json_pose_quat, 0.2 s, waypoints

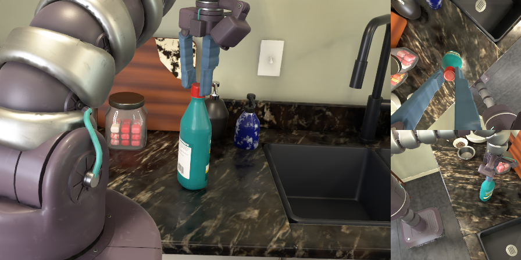R 692 -228 261, 0 0 -100, -68 -73 0, 34. Camera -445 -146 654, 91 -6 -40, -3 -100 6
{"arm": {"position": [0.692, -0.228, 0.261], "rotation": [0.001, 0.931, -0.365, -0.002], "gripper": 0.034}}

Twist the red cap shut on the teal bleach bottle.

{"arm": {"position": [0.687, -0.219, 0.253], "rotation": [0.000, 0.785, -0.620, -0.001], "gripper": 0.000}}
